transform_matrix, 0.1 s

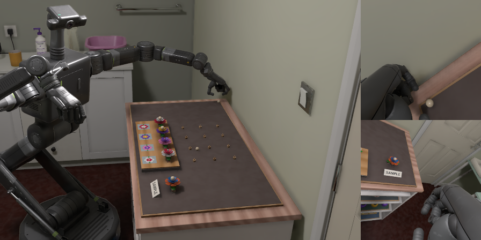R 400 -340 261, 0 0 -100, 100 0 0, 14, tips 17 27 106, 18 67 108, 6 43 74, -10 40 66, -21 39 60. L 556 631 50, 0 0 -100, -82 -57 0, 26, tips 16 -18 106, 16 -76 108, 6 -43 74, -10 -40 66, -22 -39 60. Base. Camera 1296 -1310 893, -40 81 -43, 89 45 2
right matrix: -0.001 1.000 0.001 0.400 1.000 0.001 0.003 -0.340 0.003 0.001 -1.000 0.261; gripper: 0.014; thumb: 0.017 0.027 0.106; index: 0.018 0.067 0.108; middle: 0.006 0.043 0.074; ring: -0.010 0.040 0.066; little: -0.021 0.039 0.060
left matrix: 0.572 -0.820 -0.001 0.556 -0.820 -0.572 -0.001 0.631 0.000 0.001 -1.000 0.050; gripper: 0.026; thumb: 0.016 -0.018 0.106; index: 0.016 -0.076 0.108; middle: 0.006 -0.043 0.074; ring: -0.010 -0.040 0.066; little: -0.022 -0.039 0.060
base: 0.000 0.000 0.000

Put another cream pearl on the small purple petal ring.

right matrix: -0.001 1.000 0.000 0.400 1.000 0.001 0.005 -0.340 0.005 0.000 -1.000 0.261; ring: -0.010 0.041 0.066
left matrix: 0.587 -0.810 -0.002 0.556 -0.810 -0.587 -0.001 0.632 0.000 0.002 -1.000 0.034; little: -0.021 -0.039 0.060
